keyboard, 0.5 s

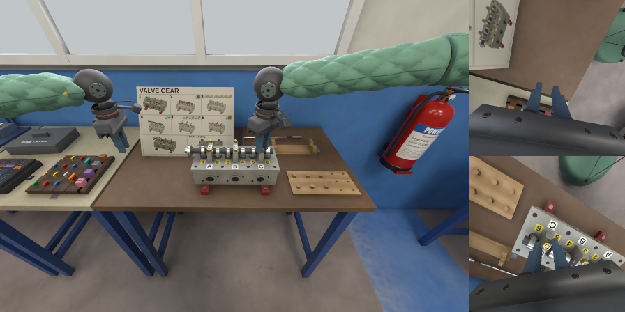R 95 369 493, 0 100 0, -75 0 -66, 21. L -387 380 510, 1 100 0, 9 0 -100, 21. Base. Head 0 39. Camera 532, 0 64 77, 100 0 0

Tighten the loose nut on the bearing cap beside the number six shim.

R> e11 x21
